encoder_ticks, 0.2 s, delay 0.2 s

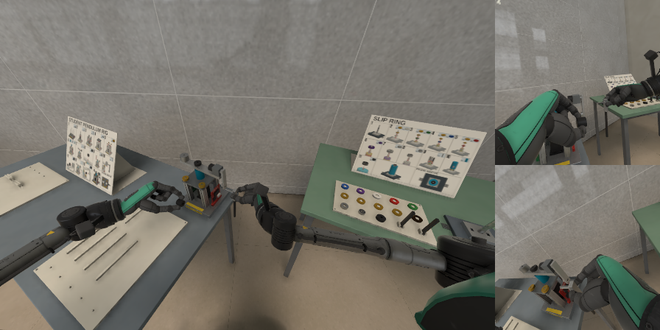R joints 35 52 -66 126 -17 -57 151, 487 -62 962, 55 71 -44, 79 -62 -1, 2, tips 15 33 124, 16 56 126, 7 45 62, -10 43 56, -22 42 51. L joints 31 60 -47 99 -26 35 115, 477 118 973, 2 -80 -60, -68 43 -60, 6, tips 15 -33 124, 15 -63 125, 6 -45 64, -10 -41 58, -22 -41 52. Torso joints 305. Base. Head -12 34. Camera 117 -19 1373, 77 -17 -62, -20 -98 1
2450,2636,1293,3483,1855,1395,3761,2,15,33,124,16,56,126,7,45,62,-10,43,56,-22,42,51,2404,2732,1515,3172,1752,2444,3351,6,15,-33,124,15,-63,125,6,-45,64,-10,-41,58,-22,-41,52,305,0,0,2048,1916,2439

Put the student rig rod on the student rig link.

2451,2633,1292,3484,1854,1391,3759,0,18,58,115,21,31,114,7,45,62,-10,43,56,-22,42,51,2401,2733,1518,3171,1756,2447,3349,0,16,-40,123,16,-57,124,6,-45,64,-10,-41,58,-21,-40,53,305,7,-17,2002,1916,2439
